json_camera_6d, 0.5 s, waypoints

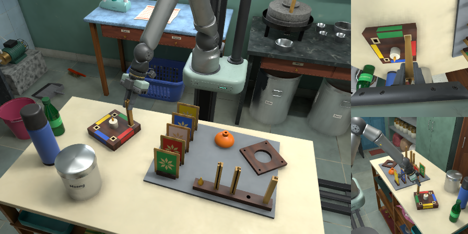R -194 -46 1143, -32 91 28, 79 42 -45, 16. Camera 884, 1 -74 -67
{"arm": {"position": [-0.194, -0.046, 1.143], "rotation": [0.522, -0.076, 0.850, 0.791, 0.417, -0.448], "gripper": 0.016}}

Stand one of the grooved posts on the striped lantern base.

{"arm": {"position": [-0.195, -0.045, 1.144], "rotation": [0.524, -0.085, 0.848, 0.791, 0.418, -0.447], "gripper": 0.038}}
